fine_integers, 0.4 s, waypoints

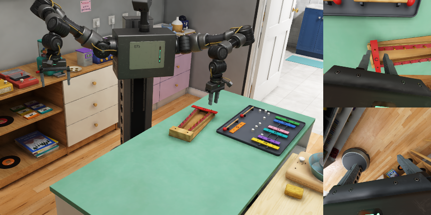R 349 -528 1027, 0 0 -100, 0 -100 0, 110. L 438 307 887, 0 0 -100, 39 -92 0, 36. Base. Camera 1994 -528 1688, -85 29 -44, 30 95 5
34899,-52815,102653,-31406,3,-12,11000,43811,30717,88656,30770,6252,-56,3610,0,0,0

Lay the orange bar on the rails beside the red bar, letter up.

34981,-52759,102662,-31410,4,1,11000,51438,35723,88681,30895,-5851,-39,3609,2,0,1
